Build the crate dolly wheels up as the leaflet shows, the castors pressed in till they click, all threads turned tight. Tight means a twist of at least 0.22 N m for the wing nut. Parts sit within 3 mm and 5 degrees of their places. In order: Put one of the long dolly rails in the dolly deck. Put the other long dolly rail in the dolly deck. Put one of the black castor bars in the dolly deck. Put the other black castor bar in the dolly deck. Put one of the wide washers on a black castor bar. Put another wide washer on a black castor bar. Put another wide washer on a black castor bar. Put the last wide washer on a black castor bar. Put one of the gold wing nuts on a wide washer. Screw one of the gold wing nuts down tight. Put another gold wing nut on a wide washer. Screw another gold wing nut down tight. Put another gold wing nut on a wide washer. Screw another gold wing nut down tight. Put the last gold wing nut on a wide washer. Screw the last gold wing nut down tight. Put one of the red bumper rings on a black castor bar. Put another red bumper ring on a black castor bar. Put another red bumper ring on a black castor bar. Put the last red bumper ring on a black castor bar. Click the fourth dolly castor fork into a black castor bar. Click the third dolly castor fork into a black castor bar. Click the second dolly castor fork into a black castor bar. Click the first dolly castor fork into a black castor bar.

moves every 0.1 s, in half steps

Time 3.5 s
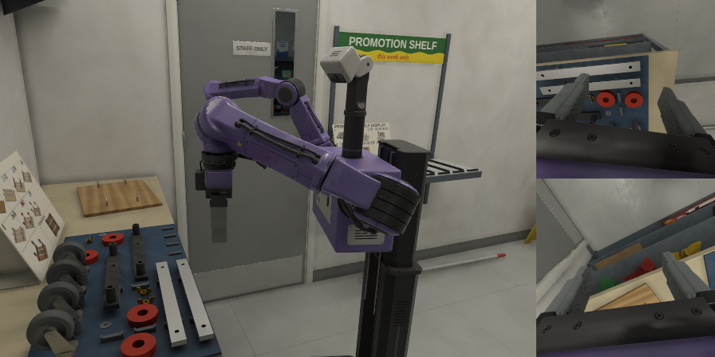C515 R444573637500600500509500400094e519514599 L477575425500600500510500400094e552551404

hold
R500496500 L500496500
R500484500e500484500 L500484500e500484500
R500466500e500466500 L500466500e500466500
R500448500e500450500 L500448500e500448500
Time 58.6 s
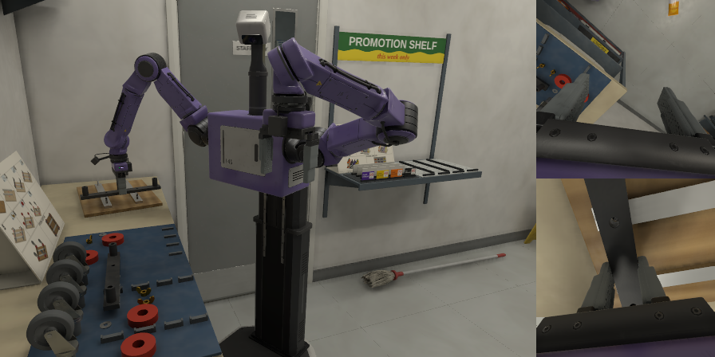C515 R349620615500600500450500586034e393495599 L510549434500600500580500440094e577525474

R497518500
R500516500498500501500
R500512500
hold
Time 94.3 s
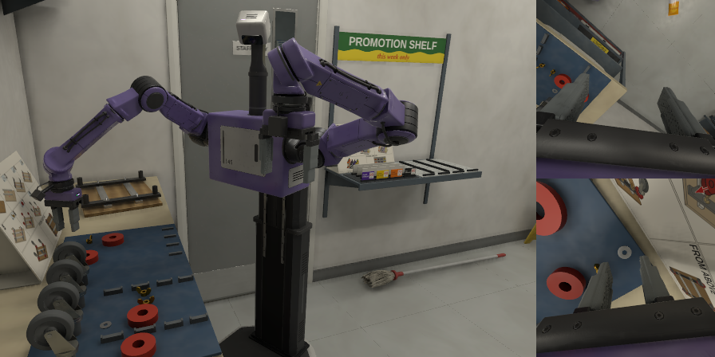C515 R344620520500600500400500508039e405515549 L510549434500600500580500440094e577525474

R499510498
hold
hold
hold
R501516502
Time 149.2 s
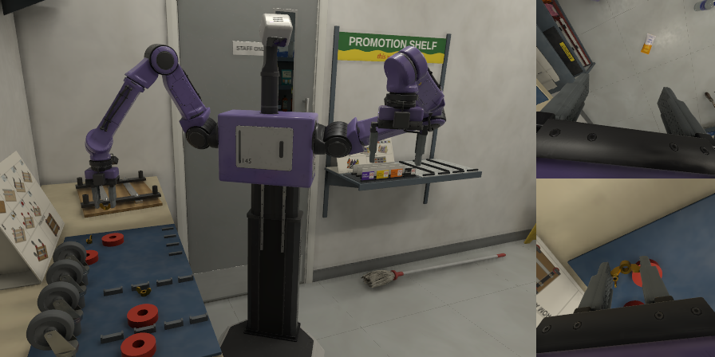C515 R364609545500600500599500513039e411488569 L576549470500600500598500480094e619525535

R429502657503512500500e468508521
R431502656503512500500e469516500
R431500656503510500500e462522497
R431502656501510502500e452528501
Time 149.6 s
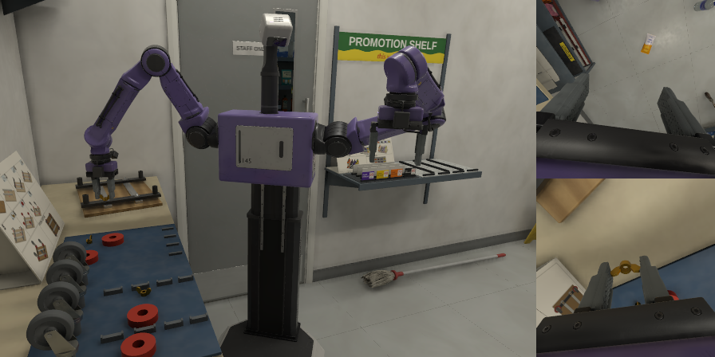C515 R352610572501600500600499506039e405490572 L576549470500600500598500480094e619525535

R432502655501508502500e445532506
R437502648501508502500e442536508
R443502633e444536514
R454502609501504502500e453532518
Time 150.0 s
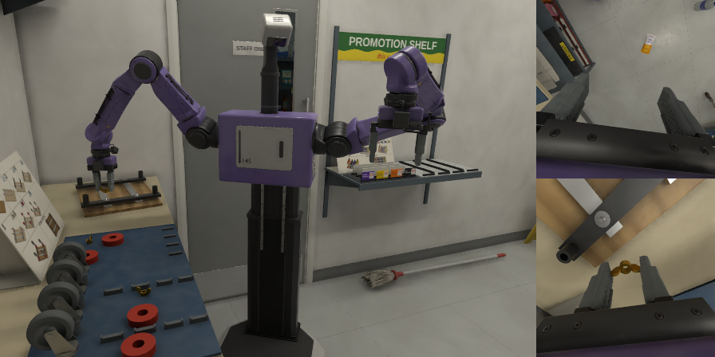C515 R343610593501600499600499502039e396495574 L576549470500600500598500480094e619525535

R466506582e462528513
R480512552501502502500e470524504
R489520527e478522495
R496518511e487514493
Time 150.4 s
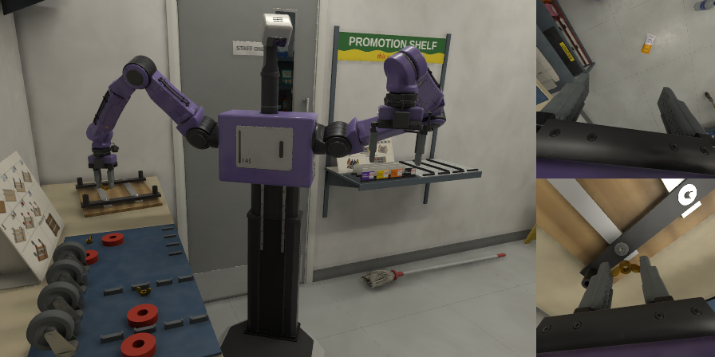C515 R337612606500600500600500501039e390500575 L576549470500600500598500480094e619525535

Re493508495
hold
hold
hold
R497512503
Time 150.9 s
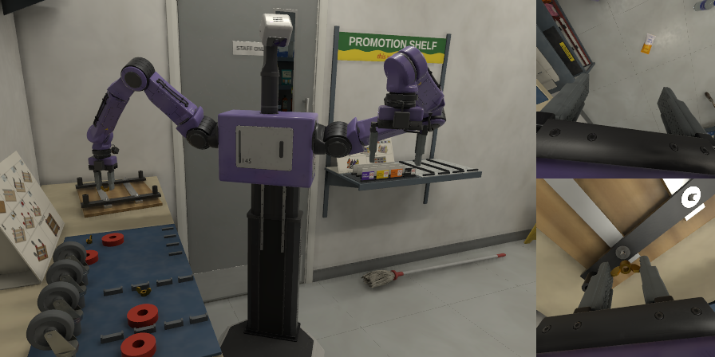C515 R337613606500600500600500501039e390501575 L576549470500600500598500480094e619525535

R495522507
R495532507
R495536507
R497532503
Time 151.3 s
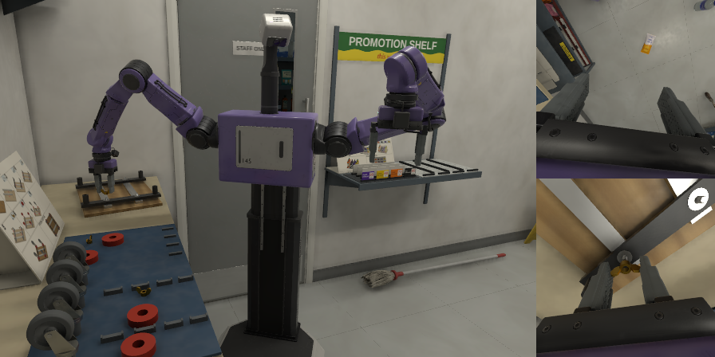C515 R336617607500600500600500501039e387503576 L576549470500600500598500480094e619525535

R498524501
R500518500
R500514500
R500512500
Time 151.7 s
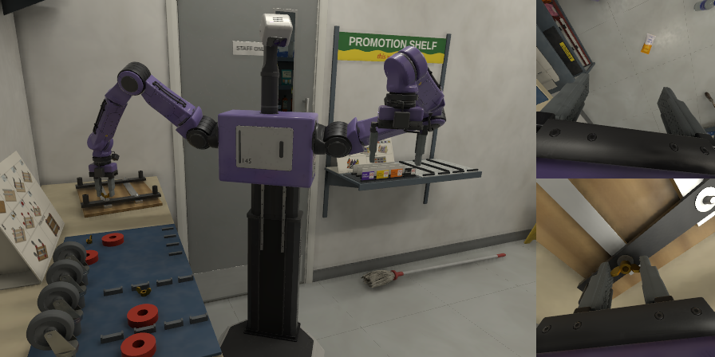C515 R336621607500600500600500501039e385505577 L576549470500600500598500480094e619525535

R500508500
hold
hold
R500502500500500500513
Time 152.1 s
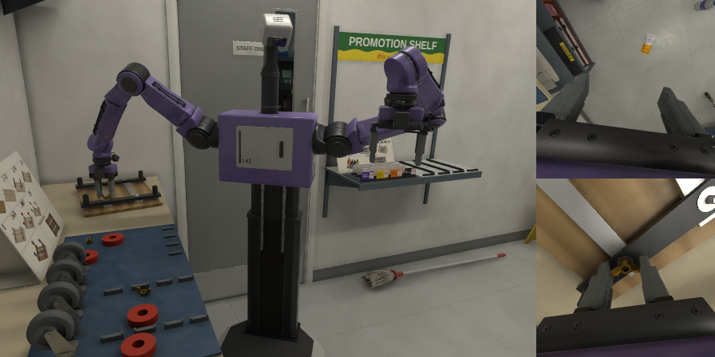C515 R336622607500600500600500501039e385505577 L576549470500600500598500480094e619525535

hold
hold
hold
R500498500501504502500
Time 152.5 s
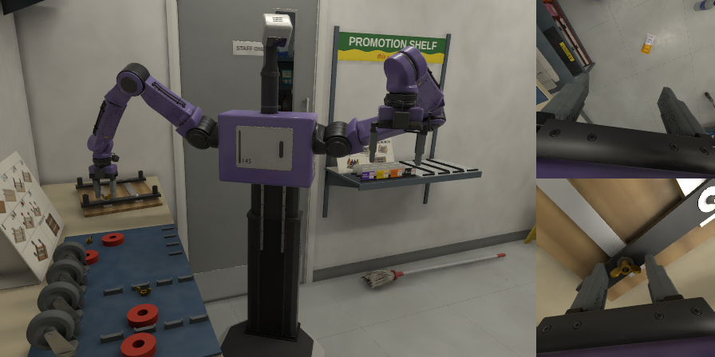C515 R336622607500600500600500501052e385505577 L576549470500600500598500480094e619525535

R500494500500520500500
R499492498500544500500
R499492498500580500500
R499496498500610500500
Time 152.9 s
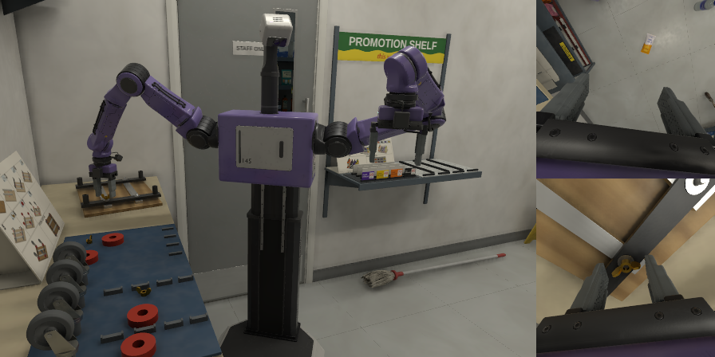C515 R336621607500600500597500474052e385505575 L576549470500600500598500480094e619525535

R502498499500632500500e497520458
R500500500500642500500
R500500500500644500500
R500500500500642500500
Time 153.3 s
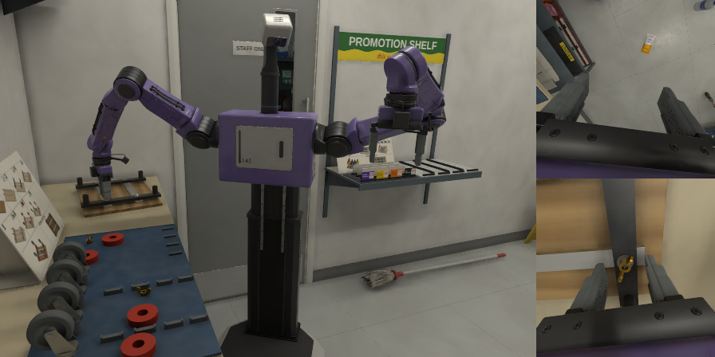C515 R336621607500600500552500414052e385508569 L576549470500600500598500480094e619525535

R500500500500620500500e497520471
R501500502500594500489
R500500503500558500500
R497500505
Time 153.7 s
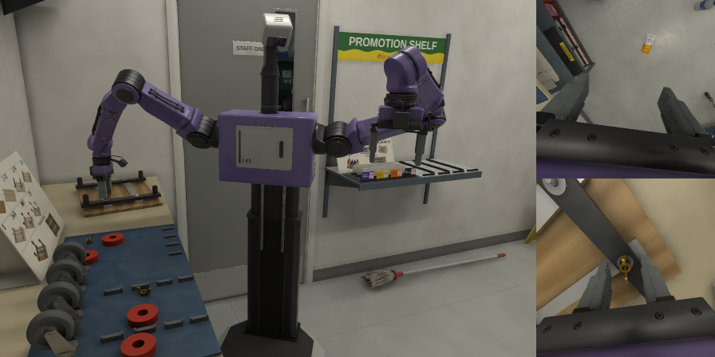C515 R336621607500600500506500400041e384511565 L576549470500600500598500480094e619525535

R476500509
R456500515
R450500527
R459500541
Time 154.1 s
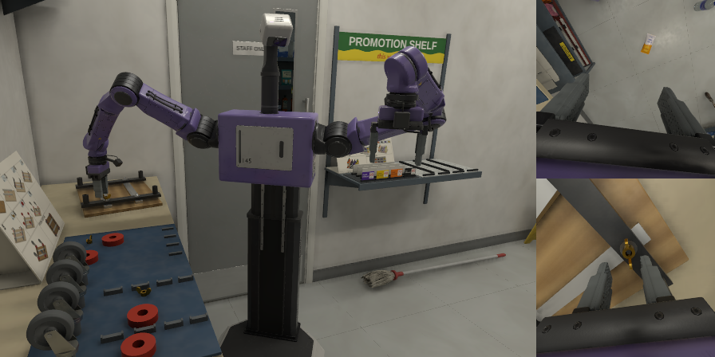C515 R330621610500600500502500400041e382513567 L576549470500600500598500480094e619525535

R482500551
R506500552
R533500548
R556500534e510486502
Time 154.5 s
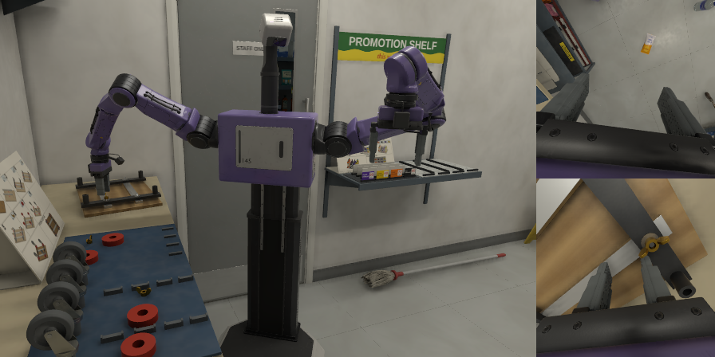C515 R331621617500600500502500400041e379514572 L576549470500600500598500480094e619525535

R571500517e520478489
R576500498500500500500e525474480
R564498477
R545498461
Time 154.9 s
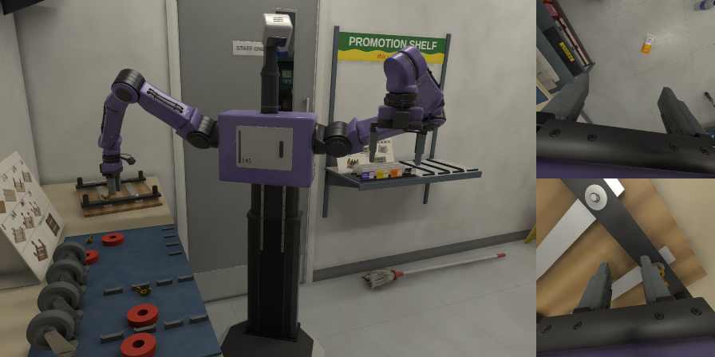C515 R341621618500600500501500400041e383511570 L576549470500600500598500480094e619525535

R520500448
R496502447
R469502453
R447500466
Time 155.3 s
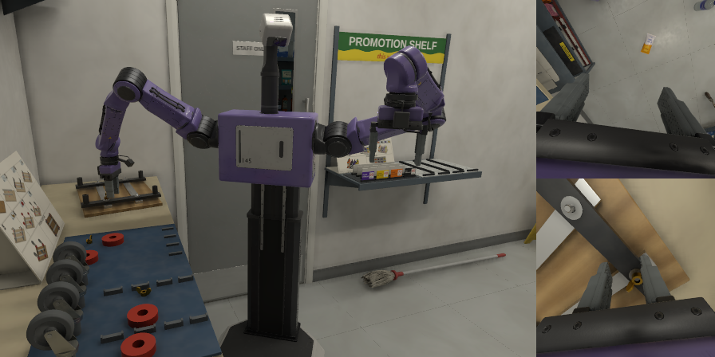C515 R341621610500600500501500400040e385509566 L576549470500600500598500480094e619525535

R431500484
R424500502
R434502523
R455502539
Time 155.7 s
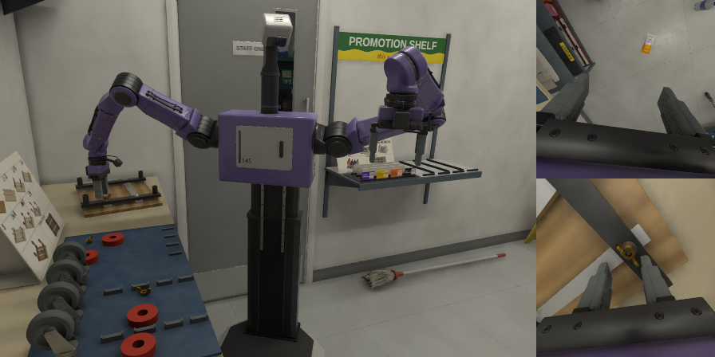C515 R330621610501600500502500400041e382513568 L576549470500600500598500480094e619525535

R482500551e480518526
R506498555
R533498548
R555500536
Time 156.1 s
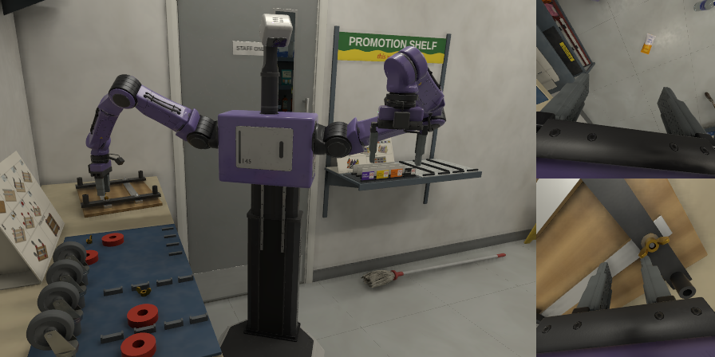C515 R331621617500600500501500400041e379515571 L576549470500600500598500480094e619525535

R571500517
R576500498
R565500478
R545500461
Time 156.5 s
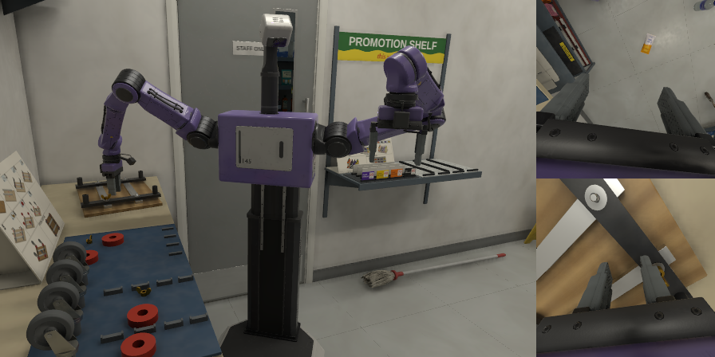C515 R342621617500600500501500400041e383511570 L576549470500600500598500480094e619525535

R520500448
R496500447e514500466
R469500453
R451500465
